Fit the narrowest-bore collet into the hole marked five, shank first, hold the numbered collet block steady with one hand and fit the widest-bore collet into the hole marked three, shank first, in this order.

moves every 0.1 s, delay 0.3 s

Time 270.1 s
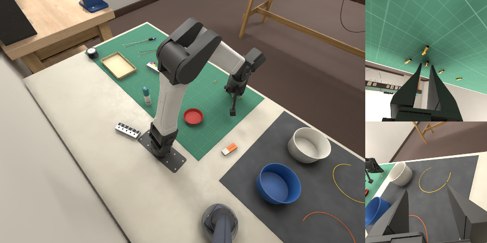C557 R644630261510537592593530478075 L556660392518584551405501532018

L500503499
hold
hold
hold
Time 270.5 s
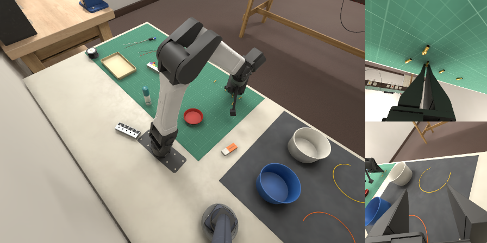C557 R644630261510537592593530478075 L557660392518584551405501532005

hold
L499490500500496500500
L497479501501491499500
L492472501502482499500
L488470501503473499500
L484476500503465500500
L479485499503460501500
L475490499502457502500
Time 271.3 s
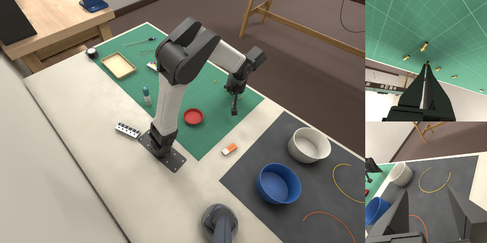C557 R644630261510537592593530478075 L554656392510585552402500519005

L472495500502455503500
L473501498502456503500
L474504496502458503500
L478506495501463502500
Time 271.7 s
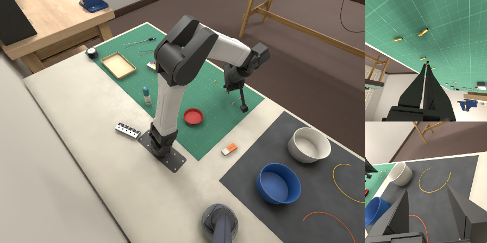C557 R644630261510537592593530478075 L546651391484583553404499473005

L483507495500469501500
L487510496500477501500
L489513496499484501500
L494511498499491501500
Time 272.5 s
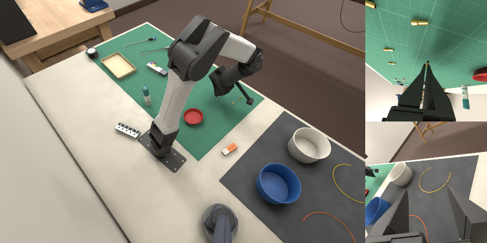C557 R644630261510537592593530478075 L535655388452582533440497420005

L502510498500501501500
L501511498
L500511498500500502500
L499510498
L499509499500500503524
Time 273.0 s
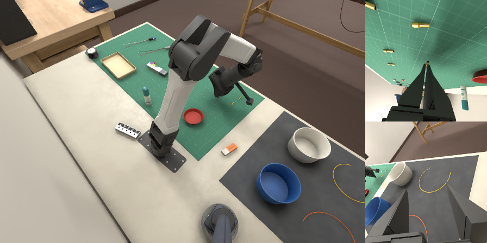C557 R644630261510537592593530478075 L535656388452582533439497420005

hold
L499505499
hold
hold
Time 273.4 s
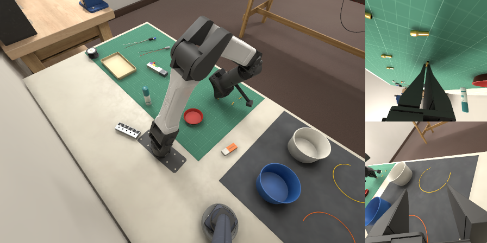C557 R644630261510537592593530478075 L535658388451581533440495420020

hold
L503492502501504499500
L505479501501508499500
L510471501501517498500
L517468501502526496489
L523471501501534495500
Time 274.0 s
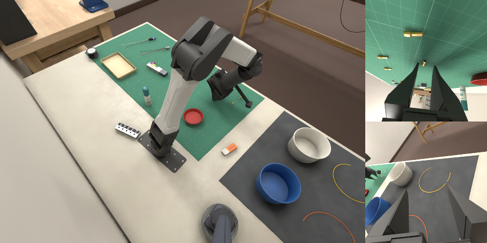C557 R644630261510537592593530478075 L535658387451581532438493422029

L524477498500539495500
L521485495499542497500
L520491492499542498500
L521495492500543498500
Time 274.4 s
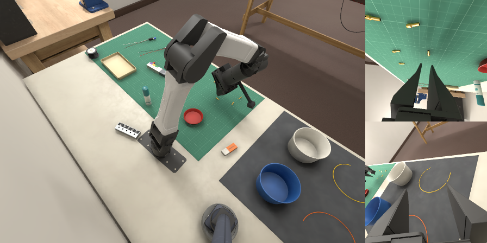C557 R644630261510537592593530478075 L541649387466583545417497444018

L522498493500543497500
L521502495500542497500
L519507496500540497500
L516516495499535498500
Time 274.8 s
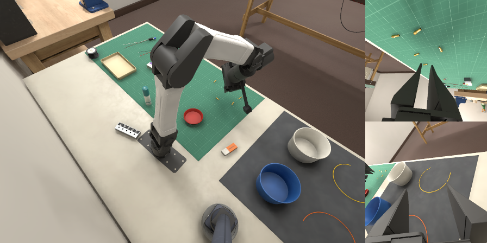C557 R644630261510537592593530478075 L548646385493584554401498490018

L512523495499529499500
L507523497499520499500
L504521499
L501516500499505500500
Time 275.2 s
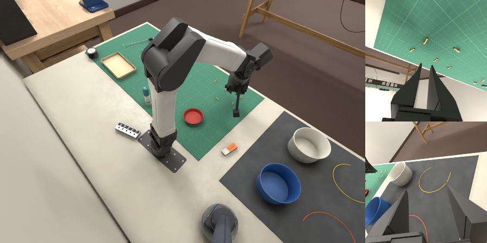C557 R644630261510537592593530478075 L554650383519584550406501534018

L498512499
L497508499
hold
hold
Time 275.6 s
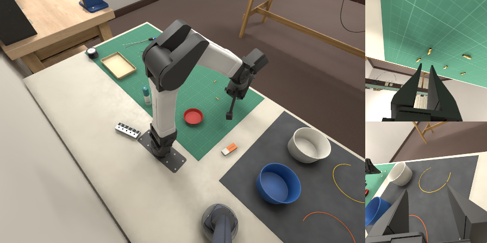C557 R644630261510537592593530478075 L556655383527584547411502546018

L499507498499501501500
L499509497499502501500
L498513496
L497515495499502501500
L497516496
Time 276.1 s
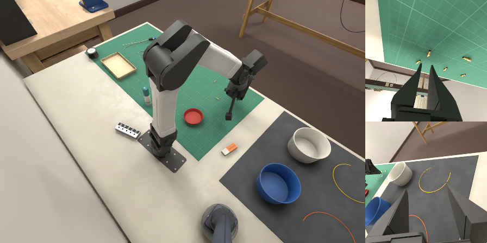C557 R644630261510537592593530478075 L556656383527584547412502547018

L498515496499502501500
L499512497
L499510497
hold
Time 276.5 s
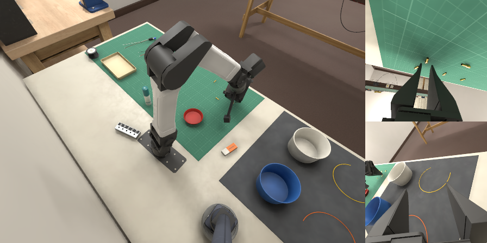C557 R644630261510537592593530478075 L555659382527584546412502548018

hold
L500506499499501500482
L500504499500500500500
hold
L500504499
hold
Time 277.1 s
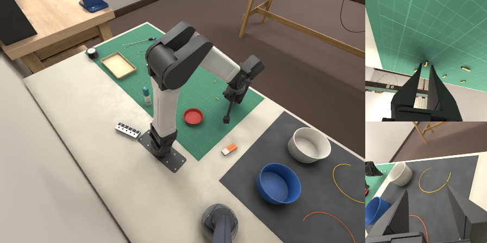C557 R644630261510537592593530478075 L555660382527584546412502548005

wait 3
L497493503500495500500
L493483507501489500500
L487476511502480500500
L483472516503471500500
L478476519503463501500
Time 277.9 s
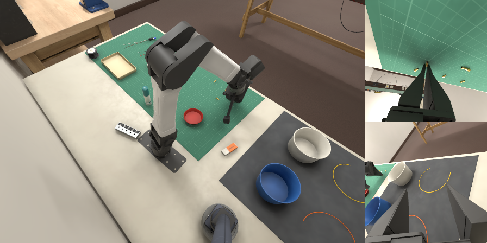C557 R644630261510537592593530478075 L554659382524585547410501544004

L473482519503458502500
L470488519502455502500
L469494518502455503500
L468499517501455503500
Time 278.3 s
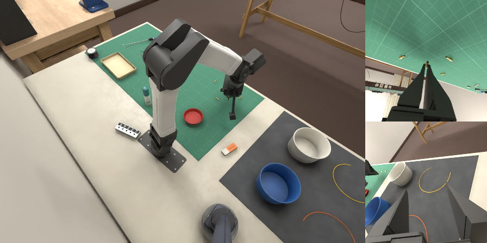C557 R644630261510537592593530478075 L546653387503584554400499507006

L468501516502455503500
L470502516502456503500
L472503516502457503500
L476505513501462502500
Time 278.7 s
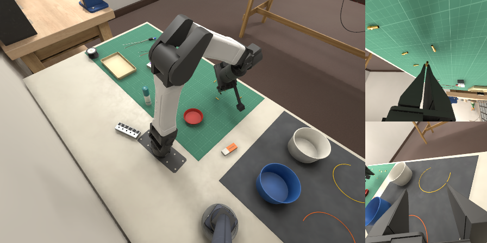C557 R644630261510537592593530478075 L536651392473583548410496456004

L480507510501468502500
L486509507500476501500
L492510505500483500500
L496508504500490500500
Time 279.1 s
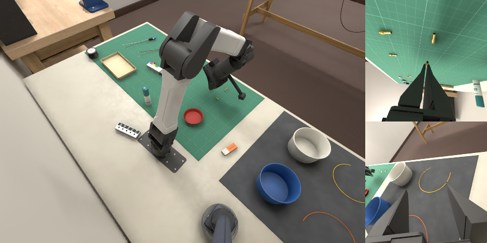C557 R644630261510537592593530478075 L527653396451581532439495421004

hold
hold
hold
L501503501501499499500
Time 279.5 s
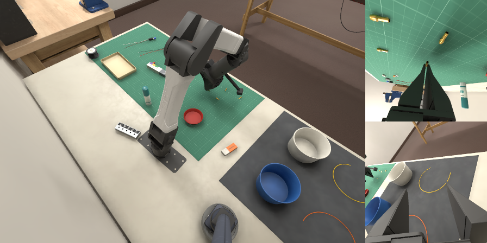C557 R644630261510537592593530478075 L525655397447581525451495413004

L502505501503500499500
L501507501504500499500
L499509500503499499500
L499508500503499499500
L500505500
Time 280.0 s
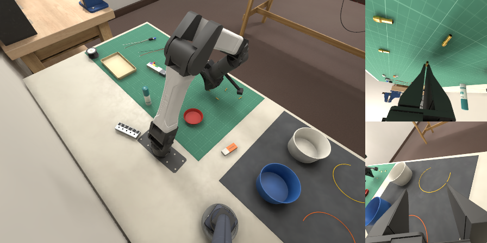C557 R644630261510537592593530478075 L526656397448581527451497413004

L500504500
L500503499502499499524
hold
hold
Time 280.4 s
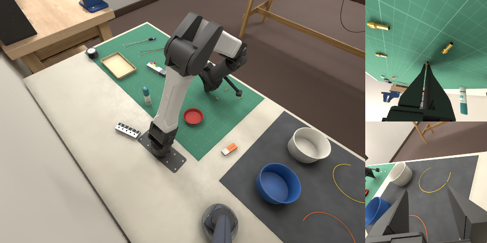C557 R644630261510537592593530478075 L525658397448581528452499412004

hold
L496504494
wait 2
L496492496498500500500
L493479496498499498500
L484468489496499496500
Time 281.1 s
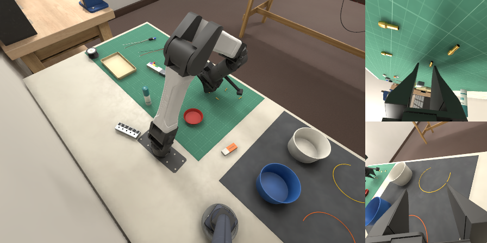C557 R644630261510537592593530478075 L526658399450581530453503412028

L474461482495499493500
L462459474494499488500
L453464465493499486526
L447471459491499484500
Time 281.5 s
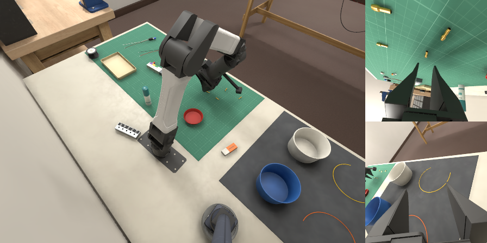C557 R644630261510537592593530478075 L522651396452584526454501411028

L444478455489499483500
L443483455488499482500
L443487455488499482500
L444490455489499482500
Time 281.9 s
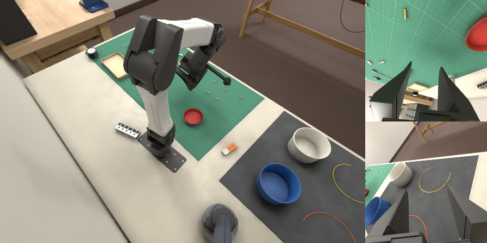C557 R644630261510537592593530478075 L505640385468593519456503410054

L446493456490499481500
L449498457490500481500
L451502458490500482500
L449504460491500482500
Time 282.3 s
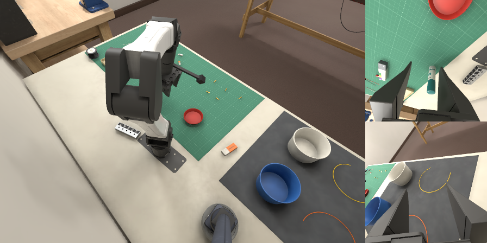C557 R644630261510537592593530478075 L486635372488599507459501409054

L445504462492499483500
L442511463492499483500
L442517466493499485500
L454525469494500487500
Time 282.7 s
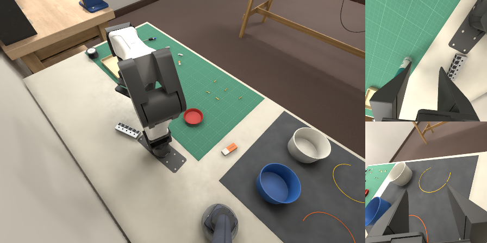C557 R644630261510537592593530478075 L468637359508600497460501408054

L468530473495500489500
L481527482496500493500
L490523489
L497515494
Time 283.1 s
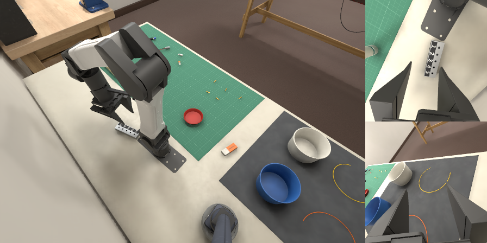C557 R644630261510537592593530478075 L453644348524597490461500408054

L500509496498500498500
hold
L501503498499500499500
L500503498
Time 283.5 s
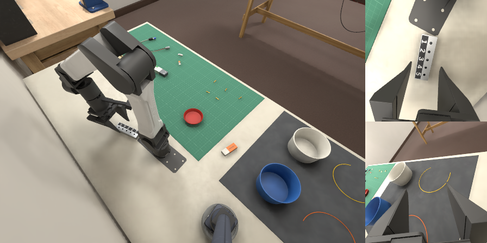C557 R644630261510537592593530478075 L450649346527596489461500408054

L501507500
L502511502498500500500
L501516503498500501500
L500519503498500501500
L500518502498500501500
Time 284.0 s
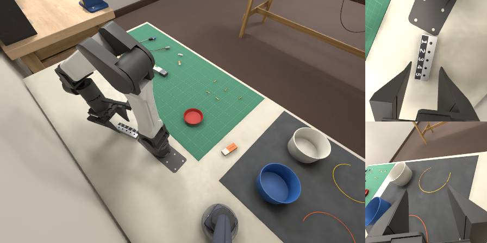C557 R644630261510537592593530478075 L450650346527596488461500408054

L501516500498500501500
L501512499
L501510499
hold
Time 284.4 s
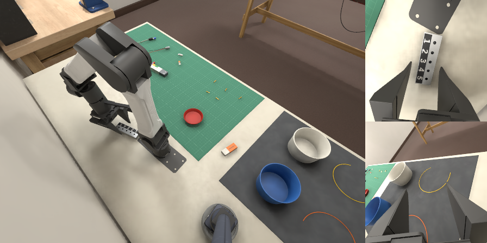C557 R644630261510537592593530478075 L450655347526596487461498408054

hold
hold
L502503498499500500464
hold
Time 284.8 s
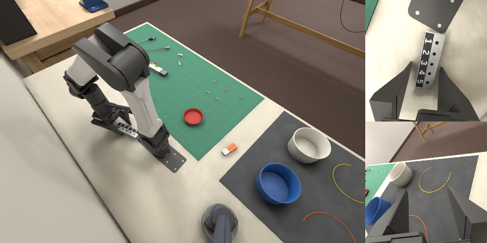C557 R644630261510537592593530478075 L450658347525596487461498408054

hold
hold
hold
hold
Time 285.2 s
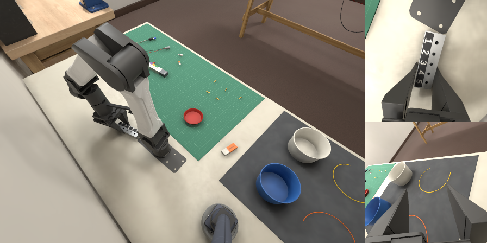C557 R644630261510537592593530478075 L450658348526596488462499408031

L500490499499496501500
L501477502500491501500
L505460508501484502500
L511448514501478504500
L525444517501476507500
L543444517501479507500
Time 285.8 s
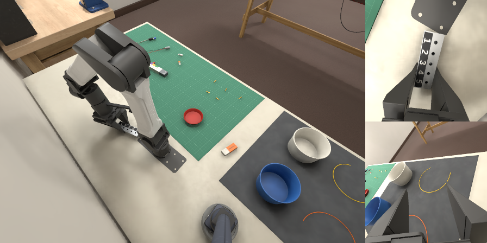C557 R644630261510537592593530478075 L450655348526596489467498406032

L561457511499491505500
L569472506498502505500
L571486503498512503500
L569495501498518502500
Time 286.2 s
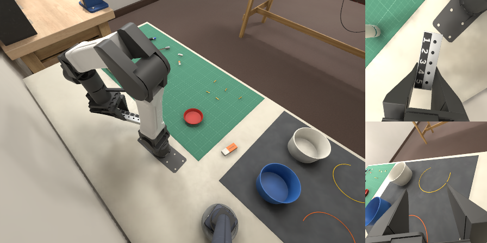C557 R644630261510537592593530478075 L458638354517598496491497400032

L567501502498522500500
L568504503499524499500
L572506505500525498500
L573507507500526498500
